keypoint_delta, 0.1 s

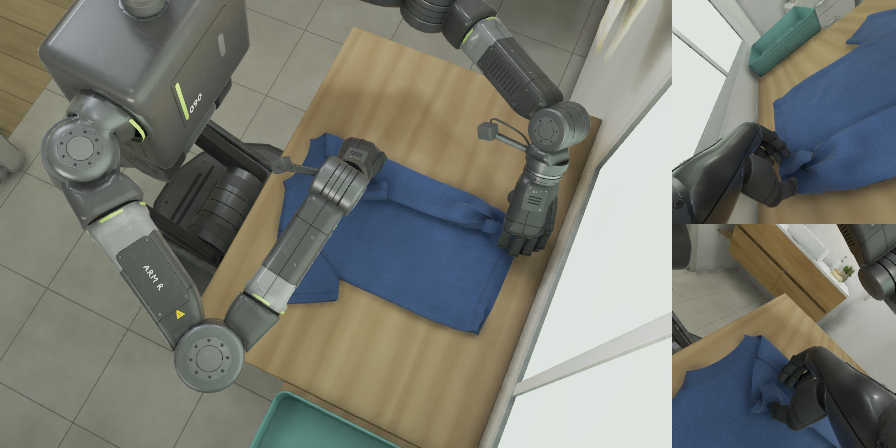R -5 1045 481, 0 100 0, 30 0 95, 30, tips 15 25 124, 21 70 125, 4 69 125, -12 70 121, -27 72 109. L 270 1044 375, 0 100 0, 27 0 96, 30, tips 15 -25 124, 21 -70 125, 4 -69 125, -12 -70 121, -27 -72 110. Base. Camera 1074, -3 94 35, 100 3 0

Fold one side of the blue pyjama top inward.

R500504500500500500500500500 L500503500500501500500500500
